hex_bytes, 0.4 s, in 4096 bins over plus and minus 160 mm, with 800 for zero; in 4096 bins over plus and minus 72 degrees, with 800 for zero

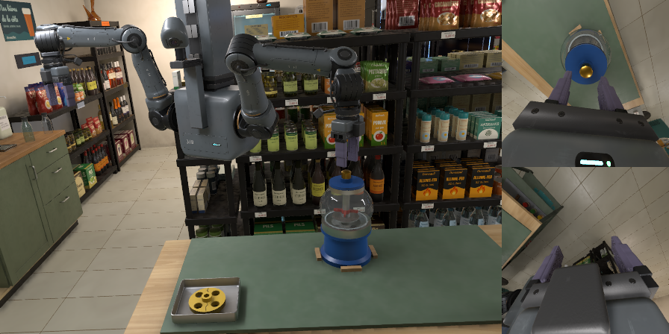R -689 207 1390, 0 100 0, -85 0 52, 94. L 251 383 1069, 0 100 0, 70 0 71, 50. Base. Camera 716, -2 34 94, 100 7 0

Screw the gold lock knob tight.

8008008008008008000005BC7A96297FE803623265800800800
